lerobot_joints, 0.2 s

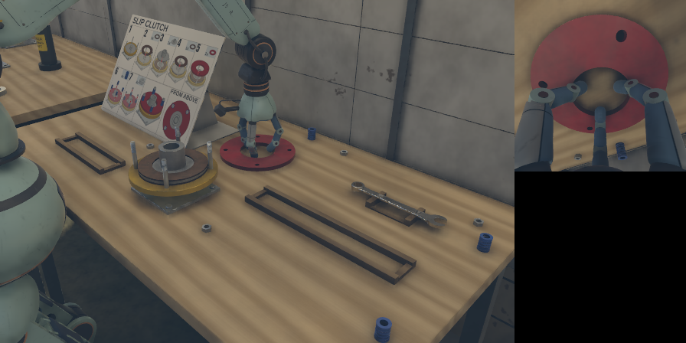R joints 13 47 88 6 35 -48, 540 -118 15, 4 2 -100, 86 51 5, 44, tips 0 -29 146, 26 15 147, -26 15 147. Torso joints 285. Base. Camera -210 -906 544, 60 64 -48, 72 -69 0
{"j1.pos": 12.5, "j2.pos": 47.4, "j3.pos": 88.4, "j4.pos": 5.7, "j5.pos": 35.1, "j6.pos": -47.6, "grip.pos": 31, "thumb_x.pos": 0.0, "thumb_y.pos": -29.4, "thumb_z.pos": 146.0, "index_x.pos": 26.3, "index_y.pos": 15.2, "index_z.pos": 146.9, "middle_x.pos": -26.2, "middle_y.pos": 15.2, "middle_z.pos": 146.6, "t1.pos": 285.2, "forward.pos": 0.0, "left.pos": 0.0, "turn_left.pos": 0.0}

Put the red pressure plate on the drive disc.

{"j1.pos": 12.6, "j2.pos": 47.8, "j3.pos": 88.4, "j4.pos": 6.7, "j5.pos": 34.4, "j6.pos": -48.5, "grip.pos": 68, "thumb_x.pos": 0.0, "thumb_y.pos": -62.0, "thumb_z.pos": 151.0, "index_x.pos": 53.7, "index_y.pos": 31.0, "index_z.pos": 150.6, "middle_x.pos": -52.7, "middle_y.pos": 30.4, "middle_z.pos": 150.2, "t1.pos": 284.9, "forward.pos": -0.1, "left.pos": -0.1, "turn_left.pos": 0.0}
